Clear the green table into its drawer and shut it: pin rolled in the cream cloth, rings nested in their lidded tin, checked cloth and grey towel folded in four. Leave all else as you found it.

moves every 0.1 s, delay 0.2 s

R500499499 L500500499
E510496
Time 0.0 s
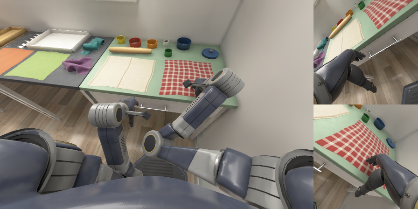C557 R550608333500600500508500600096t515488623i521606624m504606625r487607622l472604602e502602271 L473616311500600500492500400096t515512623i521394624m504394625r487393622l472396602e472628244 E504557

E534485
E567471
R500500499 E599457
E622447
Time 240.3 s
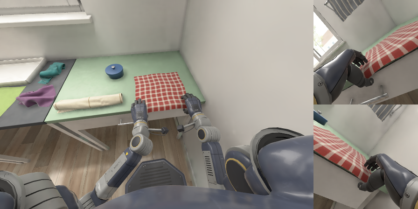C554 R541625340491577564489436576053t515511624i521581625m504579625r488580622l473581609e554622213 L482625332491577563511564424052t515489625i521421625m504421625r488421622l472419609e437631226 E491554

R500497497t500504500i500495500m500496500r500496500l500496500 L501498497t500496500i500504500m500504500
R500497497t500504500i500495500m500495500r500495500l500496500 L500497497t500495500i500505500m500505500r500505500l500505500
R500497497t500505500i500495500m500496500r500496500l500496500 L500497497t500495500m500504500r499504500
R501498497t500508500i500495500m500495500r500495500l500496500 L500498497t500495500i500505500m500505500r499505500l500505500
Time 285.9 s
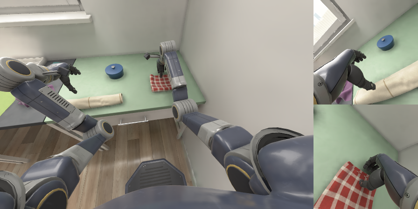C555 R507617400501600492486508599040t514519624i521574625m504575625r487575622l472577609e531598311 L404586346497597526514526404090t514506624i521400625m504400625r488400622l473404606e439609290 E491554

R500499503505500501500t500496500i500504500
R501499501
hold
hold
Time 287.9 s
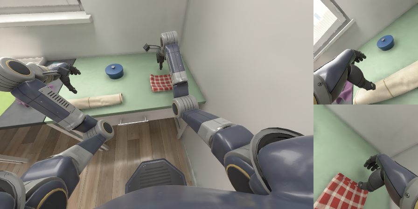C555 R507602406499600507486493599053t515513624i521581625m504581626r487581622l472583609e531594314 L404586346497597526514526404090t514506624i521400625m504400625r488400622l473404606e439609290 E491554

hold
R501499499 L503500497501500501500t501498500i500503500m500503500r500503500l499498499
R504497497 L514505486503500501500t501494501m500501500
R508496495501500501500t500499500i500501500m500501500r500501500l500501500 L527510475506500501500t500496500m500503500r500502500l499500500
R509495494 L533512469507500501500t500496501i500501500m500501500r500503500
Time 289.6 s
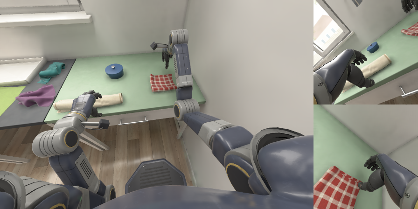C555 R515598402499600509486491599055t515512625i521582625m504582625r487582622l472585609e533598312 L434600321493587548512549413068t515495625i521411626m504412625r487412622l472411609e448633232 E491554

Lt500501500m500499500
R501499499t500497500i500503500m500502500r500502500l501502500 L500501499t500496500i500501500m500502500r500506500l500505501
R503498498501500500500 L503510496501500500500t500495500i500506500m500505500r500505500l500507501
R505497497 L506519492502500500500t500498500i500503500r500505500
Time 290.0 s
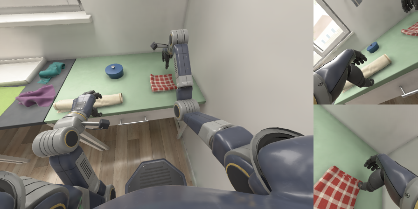C555 R515598401499600509486491599055t515512625i521582625m504582625r487582622l472585609e533598312 L434600321493587548512549413065t515493625i521413626m504413625r487412622l472411609e448633232 E491554

R506496495 L507523490503500500500t500498500i500504500m500505500r500503500
R506496496 L507523491503500500500t500501500i500500499m500501500r500501500l500499500
R506497497501500500500 L507523492t500494499i500503499m500501499
R506498497 L508523492502500500500t500501500i500501500m500500499r501500500l501500500
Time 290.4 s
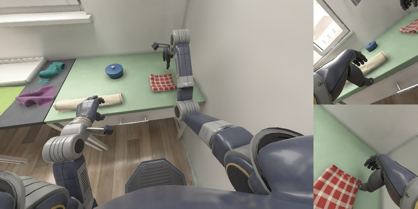C554 R517597400499599510486490598060t515509624i521584625m504584625r487584622l473587609e534599312 L436608318493586550512551415056t515489625i521417626m504419625r487418622l472417610e442627208 E491554

R506497496 L510523492504500501500t500495499i500504500m500502499r500501500
R506496496501500501500 L512522491505500501500t499500500i500501501m500500501
R507496496 L513521492505500501500t500494499i500502500m500501500
R507497496 L513521492505500501500t500499500m500499501r500502500l500502500
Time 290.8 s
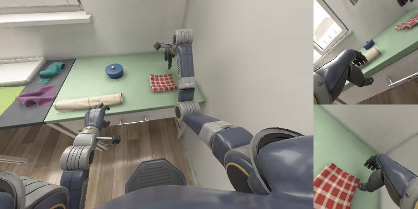C555 R519596399499599511486489598060t515509624i521584625m504584625r487584622l473587609e535599312 L439617315492584553512554417053t515487625i521419625m504420624r488418622l473417610e440620194 E491554

R506497497 L514521493505500500500t500501500m500501500
R506497497 L515521493505500500500t500501500m500499500r500502500
R506496496501500500500 L515520494506500501500i500501500m500502500
R506497496 L514518495505500501500
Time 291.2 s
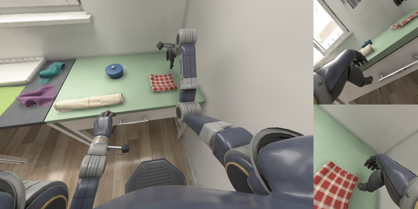C554 R522595398498599512486488598060t515509624i521584625m504584625r487584622l473587609e536600312 L445627312491579560511561421049t515485624i521421625m504420625r487420622l473419610e452609182 E491554

R504498497 L509511497503501500500
hold
L500501500r500501500l500501500
R501498498 L505507500502500500500m500501500
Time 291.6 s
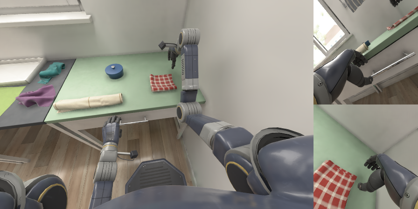C554 R524594397498599512486487598060t515509624i521584625m504584625r487584622l473587609e536601311 L450634311491576565510565425047t515484624i521422625m504422625r487421622l473419610e464605181 E491554

R504497497501500500500 L511513499504500500500e530492506
R505498497 L509510499e520494504
L504503499502500500500e502500501
R499499499 L500500499501500500500e494503499
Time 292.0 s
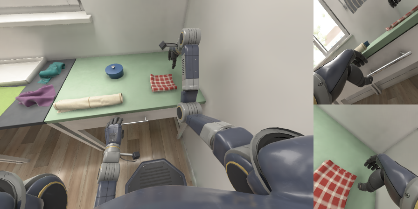C554 R525594397498599513486487598060t515509624i521584625m504584625r487584622l473587609e537601311 L453637311491574567510568427047t515484624i521422625m504423625r487422622l473420610e472603182 E491554

Le493502499
Le493502499
R502499499 L504503499501500500500t500498500i500501500m500501500l500501500
R504498497 L510510500503500501500t500493500i500503500m500502500e504501502
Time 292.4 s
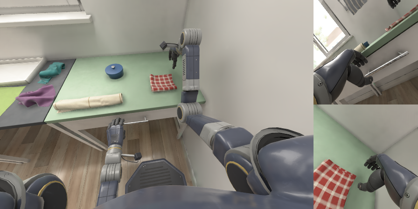C554 R525594397498599513486487598060t515509624i521584625m504584625r487584622l473587609e537601311 L453638311491573568510569428047t515484624i521422625m504423625r487422622l473420610e470604182 E491554

R505496496 L514515500505500501500t500498500i500501500m500501500r500501500e506502504
R506496496501500500500 L515517500506500501500t500501500i500501500e504504505
R505497497 L513514500504500501500e502504505
L506507500502500500500
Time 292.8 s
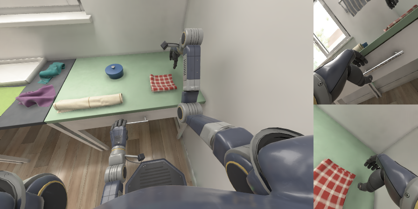C554 R527593396498599513486487598060t515509624i521584625m504584625r487584622l473587609e537601311 L457641311490570571510572431041t515480624i521424625m504424625r487422622l473421610e471604183 E491554

hold
hold
hold
hold
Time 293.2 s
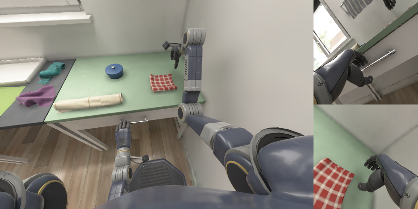C554 R528592395498599514486486598060t515509624i521584625m504584625r487584622l473587609e538602311 L460645311490567574510574434044t515483624i521424625m504424625r487423622l473421610e471605184 E491554

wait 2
Le494502499
Lt500499500i500501500r500501500
L502500502t500497500i500502500m500501500l500501500e495504502
L503501505t500500501i500501500r500502500l500499500
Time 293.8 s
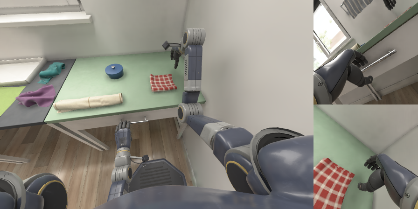C554 R528592395498599514486486598060t515509624i521584625m504584625r487584622l473587609e538602311 L460645311490567574510574434044t515483624i521424625m504424625r487423622l473421610e470605183 E491554

L504502507t500497500i500502500l500502500
L504502508t500499500i500501500l500499500
L505502508t500496499i500502500m500501500r500501500l500503500
L504501507t500499500i500501500r500502500l500500499
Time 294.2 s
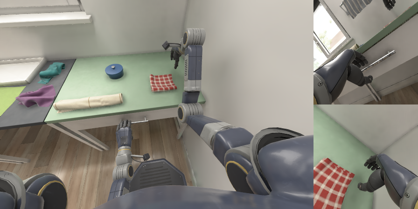C554 R528593395498599514486486598060t515509624i521584625m504584625r487584622l473587609e538602311 L461645313490567574510574434041t515482625i521425625m504425625r487424622l473421610e470607185 E491554

L503500507t500497500i500501500r500503500l500504500e500506506
L501501506t500501500r500502500l500501500e498506506
L501501506t500499500i500501500r500503500l500504500e498506506
L501500506t500493499i500504500m500503500l500503500e499506506
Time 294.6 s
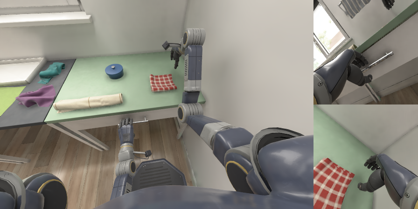C554 R528593395498599514486486598060t515509624i521584625m504584625r487584622l473587609e538602311 L463646318490567574510574434037t515478624i521427625m504426625r487427622l473424609e471610189 E491554

L500500504t500498500i500502500m500504500e500504504
Lt500495499i500503499m500502499e500502502
L500499499t500502501i500499500m500501500
Li500499500m500501500
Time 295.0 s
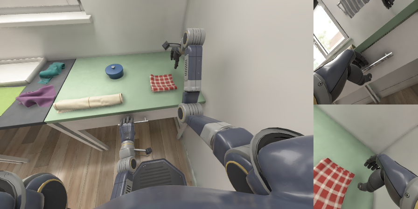C554 R528593395498599514486486598060t515509624i521584625m504584625r487584622l473587609e538602311 L463647320490567573510574434030t515475624i521430625m504429625r487429622l473427609e471611190 E491554

Lt500501501i500499501m500500501r500503500l500501500
Lt500495500i500504500m500504500r500506500l500505500
Lm500505500r500506500
Lt500495500i500505500m500505500r500506500l500505500
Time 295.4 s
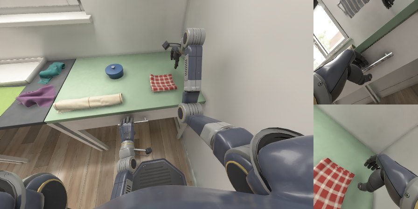C554 R528592395498599514486486598060t515509624i521584625m504584625r487584622l473587609e538602311 L463646320490567574510574434031t515476625i521430625m504429625r487431622l472428609e471611190 E491554

Lt500496500i500504500m500505500r500506500l500505500
Lt500496500i500504500m500505500r500506500l500505500
Lt500496500i500505500m500505500r500506499l500506500
Lt500496500i500505500m500505500r500506499l500506500
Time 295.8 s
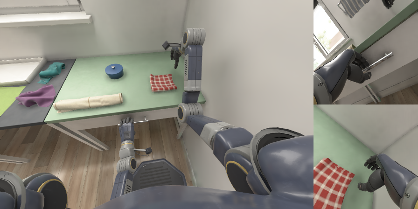C554 R528592395498599514486486598060t515509624i521584625m504584625r487584622l473587609e538602311 L463646320490567574510574434017t515469624i521436625m504437625r487440622l472435609e471611190 E491554

Lt499496500i500505500m500505500r500501500l500506500
Lt499495500i500505500m500505500l500506500
Lt500500499i500505500m500505500l500506500
Lt500497499i500501499m500501499r500502499l500503500
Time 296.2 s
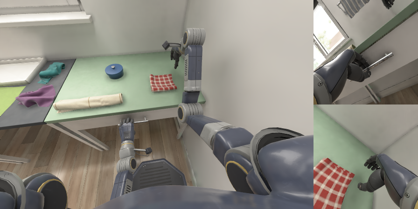C554 R528592395498599514486486598060t515509624i521584625m504584625r487584622l473587609e538602311 L463646320490567574509574434009t515466625i521441625m504442626r487442622l472442610e471611190 E491554

Lt501485495i500507497m500504498r501504499
Lt503473490i499512495m500506496r501504498
Lt504468486i499516494m500509496r501505498
Lt504470486
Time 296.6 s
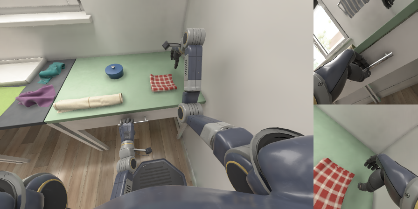C555 R528593395498599514486486598060t515509624i521584625m504584625r487584622l473587609e538602311 L463647320490567573509574434005t515463624i521443625m504443625r488442622l472446610e471611190 E491554

Li499516493m501510495l501501500
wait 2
Ll500501499
hold
B498500500
B497500500
B496500500
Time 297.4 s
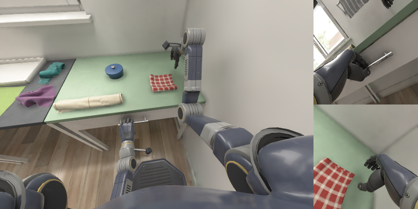C555 R528592395498599514486486598060t515509624i521584625m504584625r487584622l473587609e538602310 L463647320490567573509574433003t515462624i519444625m504444625r488442622l472446609e471612190 E491554

B495500500
B494500500
B493500500
B492500500
